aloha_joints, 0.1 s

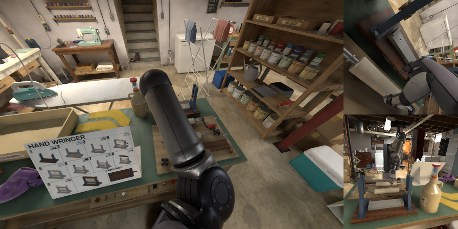R joints 124 21 -42 94 33 -9 -19, 378 -536 104, -29 -1 -96, 58 -80 -17, 39, tips 13 4 104, 12 75 105, 5 36 62, -8 34 55. Torso joints 829. Base. Head -56 46. Camera 96 -69 683, 39 -58 -72, -83 -56 0
[2.171, 0.363, -0.736, 1.641, 0.569, -0.150, -0.325, 0.49, 0.013, 0.004, 0.104, 0.012, 0.075, 0.105, 0.005, 0.036, 0.062, -0.008, 0.034, 0.055, 0.829, 0.000, 0.000, 0.000, -0.973, 0.797]

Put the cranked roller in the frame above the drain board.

[2.071, 0.368, -0.783, 1.533, 0.518, -0.285, -0.342, 0.49, 0.013, 0.004, 0.104, 0.013, 0.075, 0.105, 0.005, 0.036, 0.062, -0.008, 0.034, 0.055, 0.829, 0.000, 0.000, 0.000, -0.973, 0.797]
